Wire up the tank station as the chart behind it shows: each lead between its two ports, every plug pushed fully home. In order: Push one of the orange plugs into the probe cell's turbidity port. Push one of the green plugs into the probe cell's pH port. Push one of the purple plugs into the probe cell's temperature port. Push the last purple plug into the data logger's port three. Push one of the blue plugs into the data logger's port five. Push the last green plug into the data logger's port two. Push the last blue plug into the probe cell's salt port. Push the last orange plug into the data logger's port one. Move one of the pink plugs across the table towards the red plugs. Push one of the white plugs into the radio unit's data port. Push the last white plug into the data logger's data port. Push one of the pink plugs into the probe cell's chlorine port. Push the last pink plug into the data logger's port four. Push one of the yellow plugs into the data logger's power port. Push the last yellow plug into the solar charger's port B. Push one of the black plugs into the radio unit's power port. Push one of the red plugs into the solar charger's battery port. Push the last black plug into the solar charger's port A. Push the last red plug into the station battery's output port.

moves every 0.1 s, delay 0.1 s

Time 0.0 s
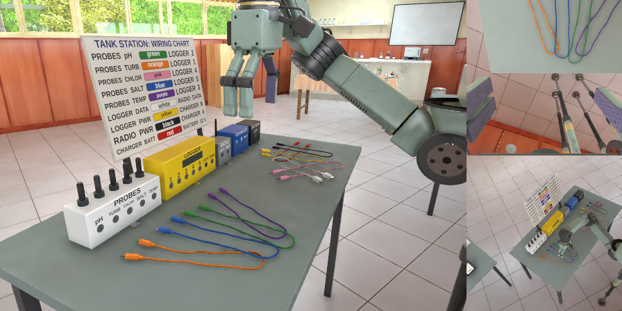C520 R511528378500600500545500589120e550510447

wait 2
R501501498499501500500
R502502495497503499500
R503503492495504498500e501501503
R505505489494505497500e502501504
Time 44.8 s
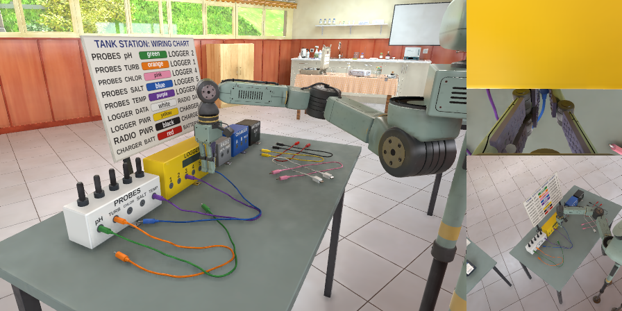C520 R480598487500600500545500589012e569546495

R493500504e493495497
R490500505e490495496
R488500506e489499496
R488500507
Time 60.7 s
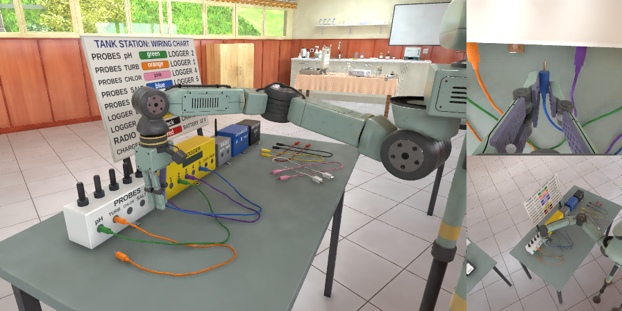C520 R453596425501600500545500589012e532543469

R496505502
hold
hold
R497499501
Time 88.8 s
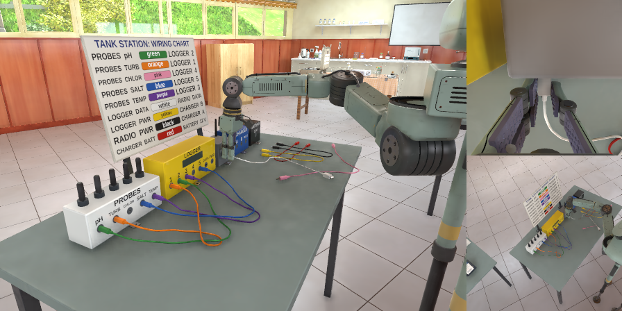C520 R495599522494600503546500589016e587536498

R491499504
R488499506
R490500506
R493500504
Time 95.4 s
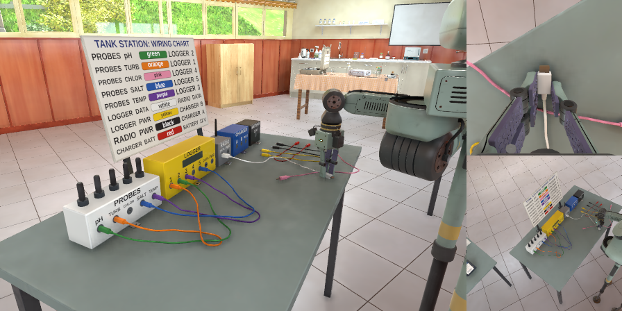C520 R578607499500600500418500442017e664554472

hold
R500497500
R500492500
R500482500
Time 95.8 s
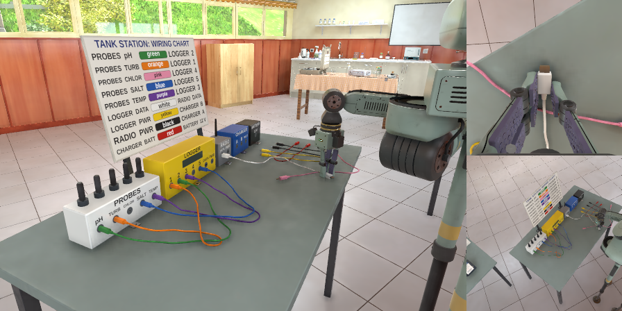C520 R578607499500600500418500442016e664554472

R500470500
R498463499499501499500e495479503
R495463498499504499500e492474504
R486470495499511500500
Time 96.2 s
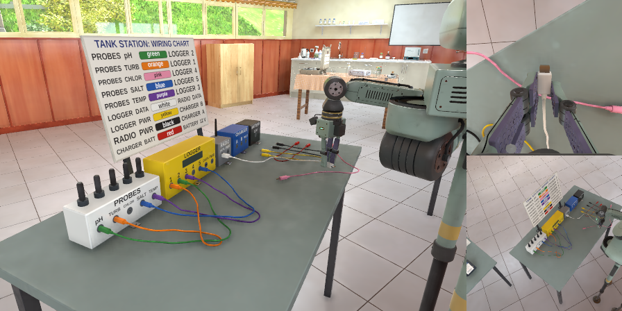C520 R578595499500600500418500443016e663548473

R474481490499521500500
R462492485499531500500e474476518
R453498481500538500500e466471520
R449499479500541500500e459471521
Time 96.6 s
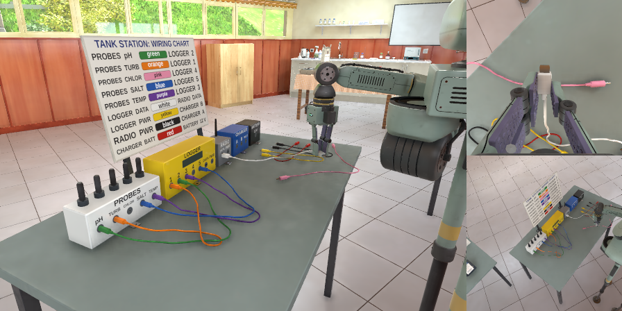C520 R568586494501600499405500469016e655537478

R448500479500543501500e456475520
R448500480500543501500e455489522
R448500479499542501500e452501524
R446500478499543501500e448501522
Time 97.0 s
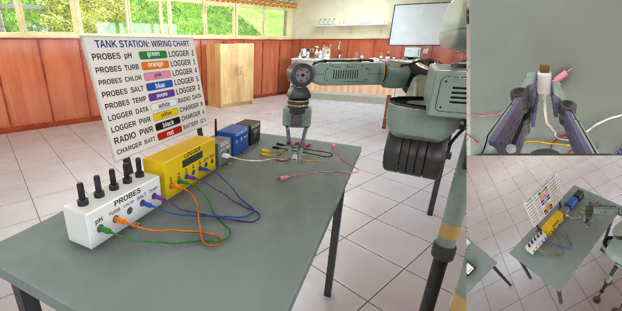C520 R546586485500600499405501531016e636527487

R448501479500543501500e448500517
R449500484500543501500e448499512
R450500491500543501500e451502509
R452500503500543501500e455506507
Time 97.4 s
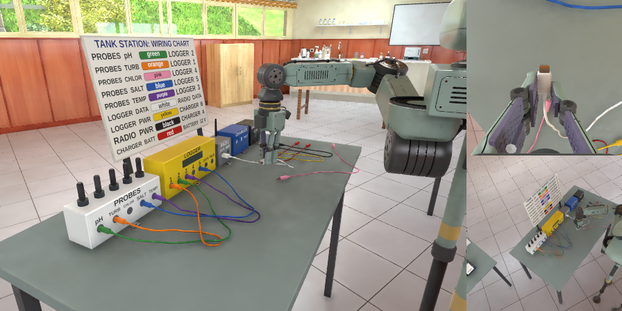C520 R523586476499600498442501582016e612527495

R454501517501544501500
R457501529501543501500
R460501535501541502500e468495497
R463506534501536502500e470498497
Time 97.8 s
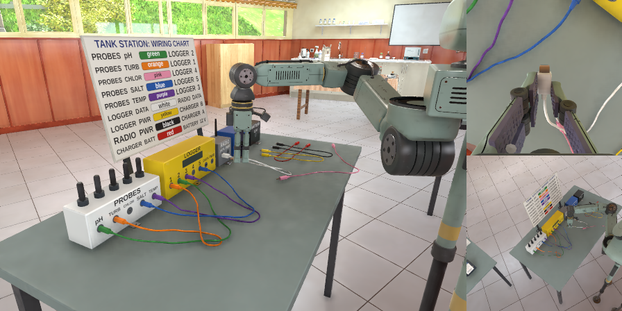C520 R503586481498600499502501600016e593528496

R469513529501528501500e473504498
R475521522501518501500e478511500
R482525515501508501500e485513501
R489524509
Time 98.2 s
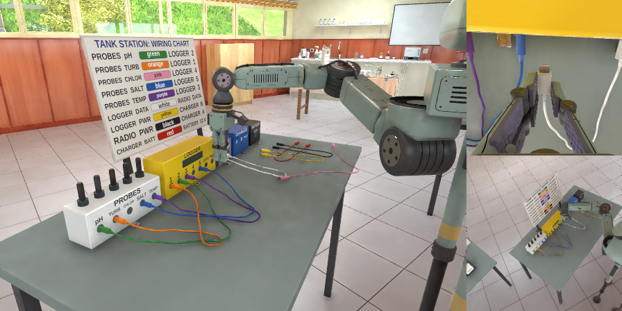C520 R489591493498600501543500590016e581529495

R494518506501500501500
R497510503
hold
hold
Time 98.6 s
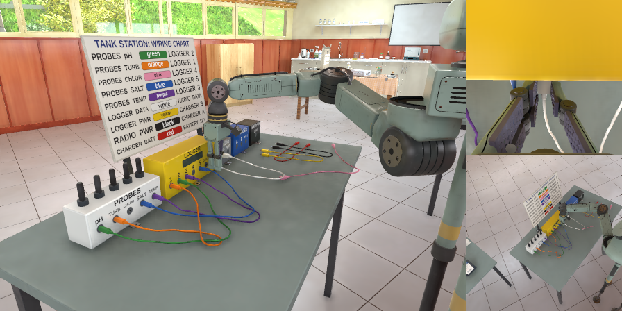C520 R485599496496600502545500589016e578534495

hold
R500500501
hold
R497500501
R495500502
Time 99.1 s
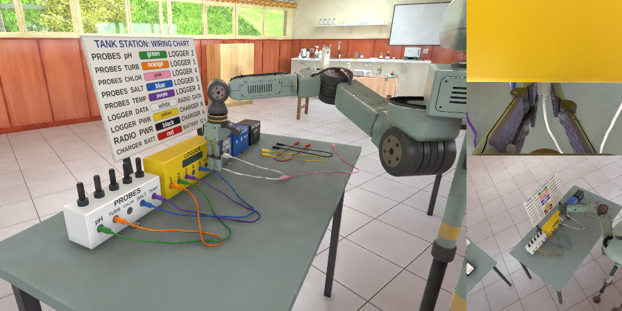C520 R485599496496600502545500589016e578534495

R494500503
R494500503
R495499502
R494499503
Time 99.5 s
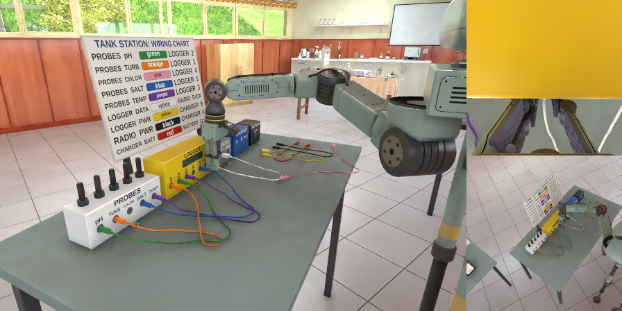C520 R483599497497600501545500589016e575535495

R491499505
R488499507
hold
R493500504
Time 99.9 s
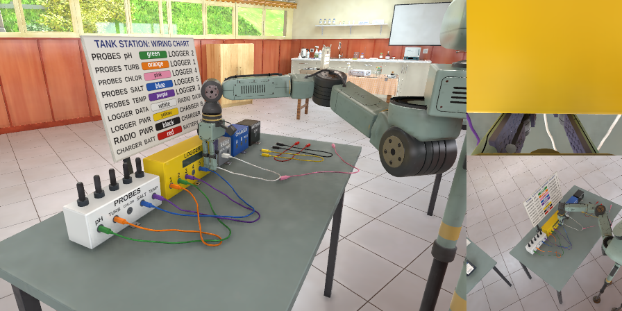C520 R481599498498600500545500589016e572536494

hold
hold
R497500502
R501500501e508495501
R501500500
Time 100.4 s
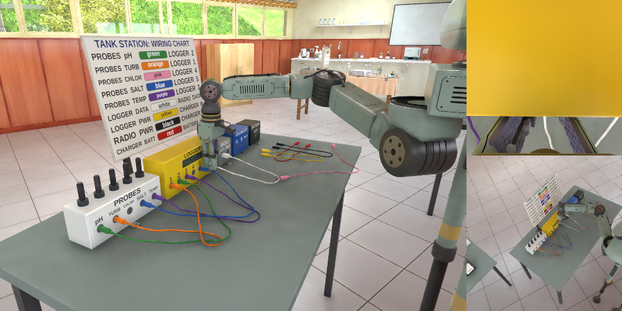C520 R481599498499600501545500589016e572536494

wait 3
R501499500
hold
hold
R501498500500500500512
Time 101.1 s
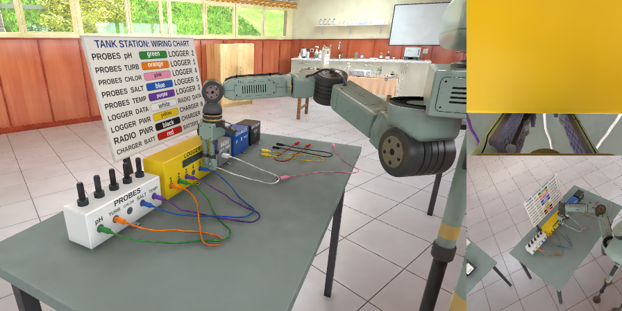C520 R481599498496600502545500589016e573534494

hold
R501499500
hold
hold
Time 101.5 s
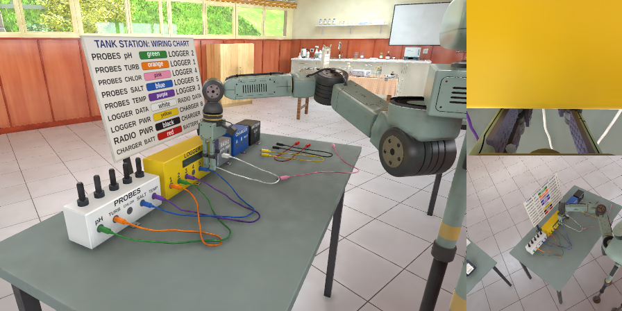C520 R481598498496600502545500589028e574534494

hold
R501498500
R503493498
R509487496500499499500
R517480494500497499500
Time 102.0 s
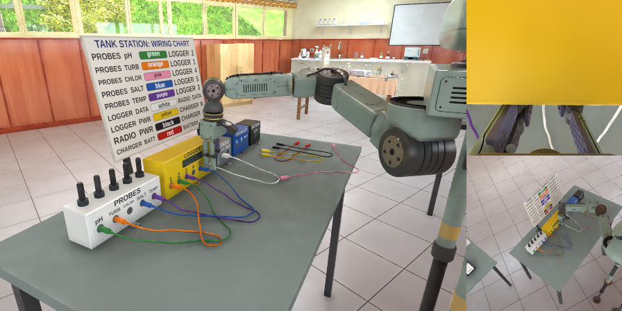C520 R482597497496600502545500589028e574534494

R528480495500492499528
R537486496499486499500e536490503
R546494497499481499500e545494504
R555498498499476499500e553498503
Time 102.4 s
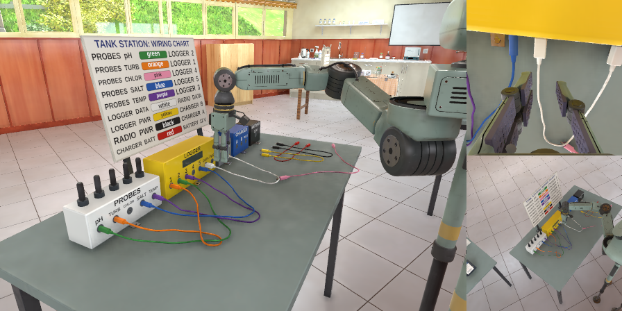C520 R493590495497600501534500594035e585529495

R560500498499473499500
R560501498500472499500
R560501498500472498500e556507494
R559501498499473498500e555507490
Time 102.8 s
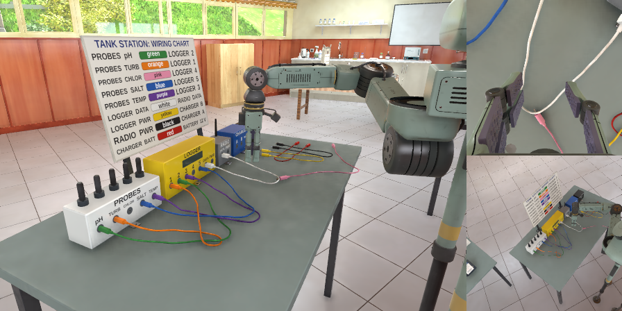C520 R517589495497600501497499600056e610530496

R553505498499476498500e549511489
R542512499500481498500e538515491
R529516499500486498500e526511493
R514513499499493499500
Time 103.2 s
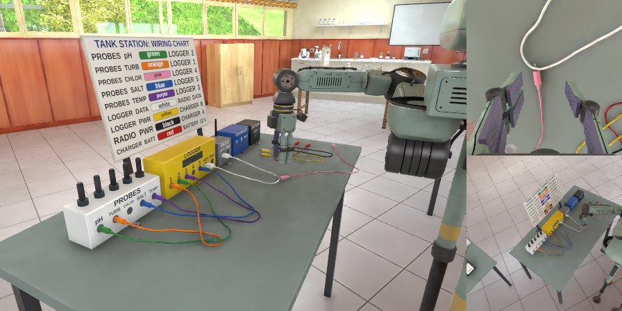C520 R540592494499600500462499593056e631535492

R505509500
R501504501500499499500
R500501500
R500500500
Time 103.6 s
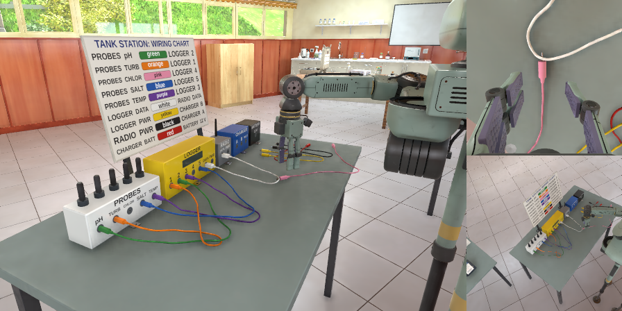C520 R544595494500600500456500590056e634537491

hold
hold
R500503499500500500474
R499506497
R499512498
